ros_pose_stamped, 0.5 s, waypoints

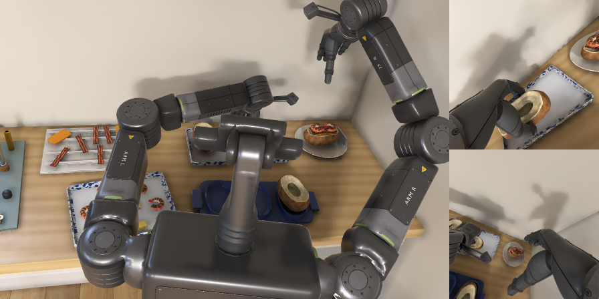R 560 -203 1226, 0 0 -100, 100 0 0, 96, tips 15 -12 123, 21 106 124, 4 106 125, -13 107 122, -28 104 102. L 619 -42 963, 0 0 -100, -99 -14 0, 62, tips 15 -6 125, 24 -83 125, 6 -83 125, -10 -42 57, -22 -42 51. Base. Camera -426 58 1732, 77 -3 -63, 5 -99 11
right_pose: {position: {x: 0.5602, y: -0.2030, z: 1.2262}, orientation: {x: -0.707, y: -0.707, z: 0.001, w: 0.002}}
right_gripper: {position: 0.0960}
right_thumb: {thumb_x: 0.0149, thumb_y: -0.0120, thumb_z: 0.1231}
right_index: {index_x: 0.0211, index_y: 0.1056, index_z: 0.1242}
right_middle: {middle_x: 0.0039, middle_y: 0.1063, middle_z: 0.1253}
right_ring: {ring_x: -0.0125, ring_y: 0.1067, ring_z: 0.1216}
right_little: {little_x: -0.0281, little_y: 0.1044, little_z: 0.1022}
left_pose: {position: {x: 0.6191, y: -0.0419, z: 0.9626}, orientation: {x: -0.755, y: 0.656, z: 0.000, w: 0.000}}
left_gripper: {position: 0.0619}
left_thumb: {thumb_x: 0.0147, thumb_y: -0.0057, thumb_z: 0.1247}
left_index: {index_x: 0.0240, index_y: -0.0826, index_z: 0.1251}
left_middle: {middle_x: 0.0061, middle_y: -0.0828, middle_z: 0.1252}
left_ring: {ring_x: -0.0096, ring_y: -0.0418, ring_z: 0.0566}
left_little: {little_x: -0.0218, little_y: -0.0416, little_z: 0.0513}
base: {forward: 0.0000, left: 0.0000, turn_left: 0.000}

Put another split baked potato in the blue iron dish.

right_pose: {position: {x: 0.5601, y: -0.2030, z: 1.2264}, orientation: {x: -0.707, y: -0.707, z: 0.001, w: 0.001}}
left_pose: {position: {x: 0.5846, y: -0.0491, z: 0.9828}, orientation: {x: -0.654, y: 0.757, z: -0.002, w: -0.002}}
left_gripper: {position: 0.0475}
left_thumb: {thumb_x: 0.0149, thumb_y: -0.0154, thumb_z: 0.1248}
left_index: {index_x: 0.0234, index_y: -0.0782, index_z: 0.1256}
left_middle: {middle_x: 0.0059, middle_y: -0.0779, middle_z: 0.1247}
left_ring: {ring_x: -0.0101, ring_y: -0.0422, ring_z: 0.0562}
left_little: {little_x: -0.0214, little_y: -0.0412, little_z: 0.0515}
base: {forward: 0.0001, left: 0.0000, turn_left: 0.000}
